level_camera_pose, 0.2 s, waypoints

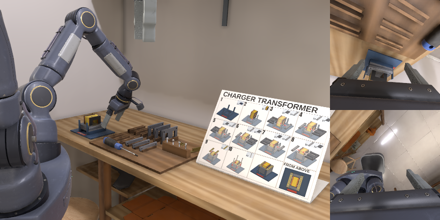R -39 12 615, 0 100 0, 20 0 -98, 110. L -229 415 1398, -43 88 21, -39 3 -92, 103. Base. Camera 493, 1 25 97, 100 -3 0
R490503404500600500520500402110 L443604600457588521461503408103 B500500500

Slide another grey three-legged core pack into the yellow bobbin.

L451601597463592510487505401110
